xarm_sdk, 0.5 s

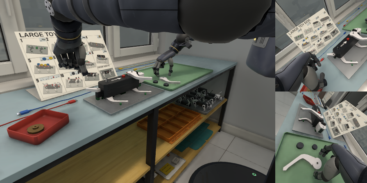R 467 -276 758, 0 0 -100, 85 53 0, 56, tips 15 11 124, 24 82 125, 6 82 125, -10 40 66, -21 39 60. L 651 226 872, -11 -13 -99, -76 65 0, 12, tips 18 -28 107, 18 -66 108, 7 -43 74, -10 -40 66, -21 -39 60. Base. Camera 337 670 1024, 27 -89 -37, -96 -29 2
right.set_servo_cartesian([467.1, -275.6, 758.3, 179.9, 0.1, 121.7])
right.set_gripper_position(495)
right.move_thumb(15.0, 10.9, 124.4)
right.move_index(23.9, 81.7, 125.4)
right.move_middle(6.3, 81.9, 125.0)
right.move_ring(-9.9, 40.3, 65.9)
right.move_little(-21.0, 39.3, 59.8)
left.set_servo_cartesian([651.1, 225.8, 871.7, -179.8, -9.6, -130.7])
left.set_gripper_position(104)
left.move_thumb(17.8, -27.8, 106.8)
left.move_index(17.7, -65.8, 108.2)
left.move_middle(6.5, -43.3, 74.4)
left.move_ring(-9.9, -39.8, 66.0)
left.move_little(-21.0, -39.0, 59.5)
base.move(0.0, 0.0, 0.0)

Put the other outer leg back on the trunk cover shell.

right.set_servo_cartesian([467.5, -275.6, 736.3, 179.9, 0.1, 119.8])
right.set_gripper_position(494)
right.move_thumb(15.1, 10.7, 124.4)
right.move_index(23.9, 81.9, 125.4)
right.move_middle(6.3, 81.5, 124.9)
right.move_ring(-9.9, 40.3, 65.2)
right.move_little(-21.6, 39.3, 59.2)
left.set_servo_cartesian([651.1, 225.8, 871.6, -179.8, -9.6, -130.7])
left.set_gripper_position(105)
left.move_thumb(17.7, -28.2, 106.8)
left.move_index(17.2, -66.2, 108.1)
left.move_middle(6.5, -43.4, 74.6)
left.move_ring(-9.9, -39.9, 65.7)
left.move_little(-21.1, -39.2, 58.7)
